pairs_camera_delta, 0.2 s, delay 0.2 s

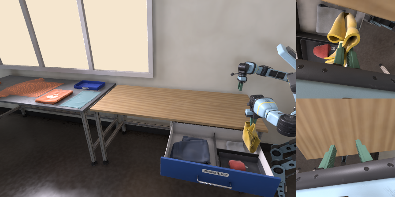R 875 -94 1625, 1 94 35, 25 -34 91, 50. L 787 197 1283, 10 91 41, 96 1 -28, 9. Base. Camera 1031, -3 -90 -44

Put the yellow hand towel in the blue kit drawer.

R: position x=+0 y=+0 z=+0 | L: position x=+2 y=+4 z=+13 rotation rx=+0.1 ry=+0.3 rz=+0.1 grip=-5 | base forward=+0 left=+0 turn_left=+0.0
